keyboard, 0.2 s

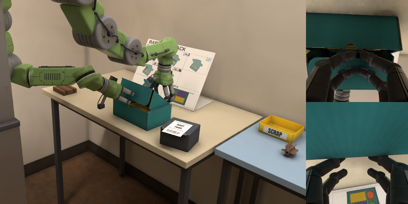R 63 558 1415, -5 99 11, -73 -11 68, 42, tips 18 -29 147, 18 29 146, -18 29 147, -18 -29 146. L -80 512 1313, 58 53 62, -73 0 68, 6, tips 18 13 145, 18 -9 144, -18 -9 143, -18 9 143. Base. Camera 1427, 2 37 93, 100 -5 0

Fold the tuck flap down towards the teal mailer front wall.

R> x1 L> a1 s1 z14 middle 0 -4 2 ring 0 3 1
